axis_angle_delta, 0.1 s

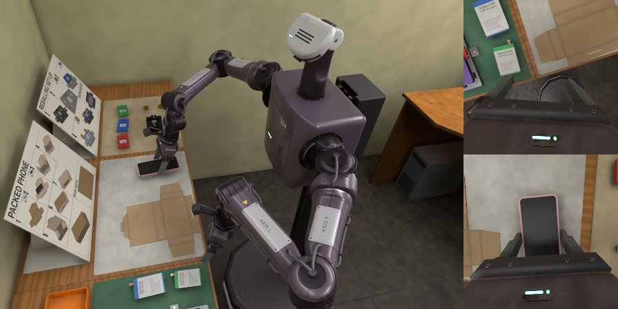R 485 -290 24, 37 2 -93, 7 -100 0, 78. L 381 144 76, 31 -14 -94, -42 -91 0, 110. Base. Camera 520 741 1006, -23 -70 -67, -96 27 5

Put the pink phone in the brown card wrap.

right position: 0.0 0.0 0.0; gripper: 7.2
left position: 0.0 0.0 0.0
base: 0.0 0.0 0.0
